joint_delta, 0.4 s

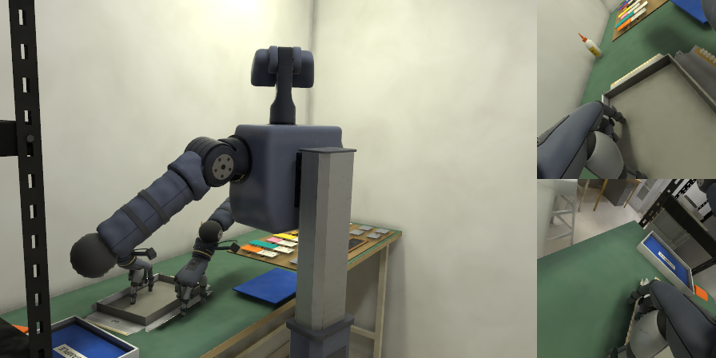R joints 67 -1 -117 101 56 -34 8, 226 165 23, 0 0 -100, -32 95 0, 53, tips 15 0 124, 15 93 125, 6 43 74, -10 40 66, -21 39 60. L joints 9 56 -36 108 69 -47 -34, 412 230 17, 1 -1 -100, -51 86 -1, 58, tips 15 4 124, 15 -94 126, 6 -43 74, -10 -40 66, -22 -39 59. Torso joints 826. Base. Camera -765 835 583, 71 -69 -15, -69 -72 3

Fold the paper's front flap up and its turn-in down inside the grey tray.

R454526530483488499463499t500500500i500500500m500500500r500500500l500500500 L499497497492502502492485t499495501i501503500m500500499r500500500l500500500 B500500500
